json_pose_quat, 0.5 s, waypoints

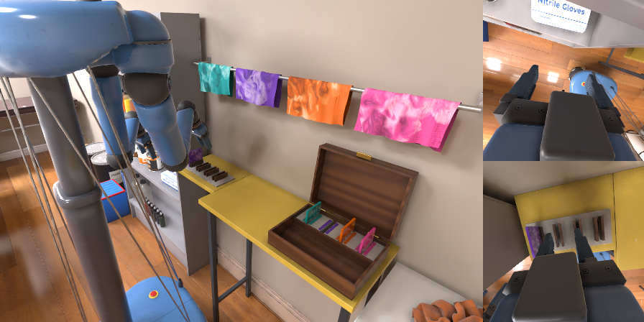R 476 187 154, 42 3 -91, 9 -100 0, 43. L 281 479 52, 25 5 -97, 18 -98 0, 94. Base. Camera -179 -928 693, 56 70 -44, 79 -62 1
{"right": {"position": [0.476, 0.187, 0.154], "rotation": [0.008, -0.975, -0.045, -0.217], "gripper": 0.043}, "left": {"position": [0.281, 0.479, 0.052], "rotation": [0.013, -0.987, -0.089, -0.130], "gripper": 0.094}, "base": [0.000, 0.000, 0.000]}

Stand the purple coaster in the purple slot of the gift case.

{"right": {"position": [0.468, 0.258, 0.142], "rotation": [0.008, -0.983, -0.043, -0.176]}}
